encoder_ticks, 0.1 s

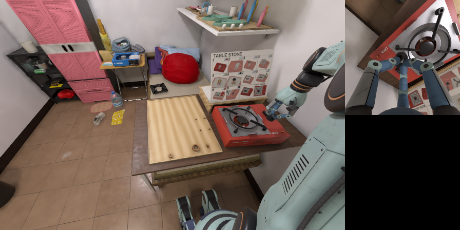R joints 50 14 90 10 70 -65, 322 -359 198, 0 1 -100, 98 21 1, 4, tips 0 -14 146, 5 6 144, -5 6 144. Torso joints 161. Base. Camera 58 194 610, 65 -14 -74, -21 -98 0
2616,2211,3068,2159,2839,1306,4,0,-14,146,5,6,144,-5,6,144,161,0,0,2048

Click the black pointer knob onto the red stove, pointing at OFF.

2678,2258,3019,2158,2851,1354,19,0,11,131,-18,-11,123,19,-11,123,161,0,0,2048
